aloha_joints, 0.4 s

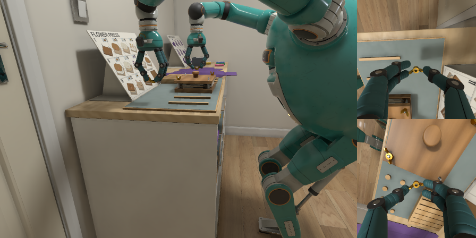R joints 130 67 -87 114 106 -83 48, 461 -130 903, 0 0 -100, 90 43 0, 26, tips 0 -23 145, 12 22 147, -12 18 146. L joints 139 68 -109 91 -66 77 40, 562 215 903, 0 0 -100, 100 -9 0, 26, tips 0 22 146, 12 -20 146, -12 -23 147. Torso joints 360. Base. Camera 295 923 1016, 23 -91 -34, -97 -23 -4
[2.433, 1.180, -1.902, 1.593, -1.145, 1.344, 0.697, 0.21, 0.000, 0.022, 0.146, 0.012, -0.020, 0.146, -0.012, -0.023, 0.147, 2.262, 1.165, -1.518, 1.984, 1.853, -1.457, 0.833, 0.21, 0.000, -0.023, 0.145, 0.012, 0.022, 0.147, -0.012, 0.018, 0.146, 0.360, 0.000, 0.000, 0.000]

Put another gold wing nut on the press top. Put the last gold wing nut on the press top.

[2.552, 1.123, -1.907, 1.837, -1.112, 1.300, 1.218, 0.09, 0.000, 0.019, 0.145, 0.012, -0.020, 0.146, -0.012, -0.020, 0.146, 2.224, 1.126, -1.427, 1.908, 1.849, -1.536, -0.069, 0.09, 0.000, -0.021, 0.144, 0.012, 0.019, 0.146, -0.012, 0.019, 0.146, 0.359, 0.000, 0.000, 0.000]
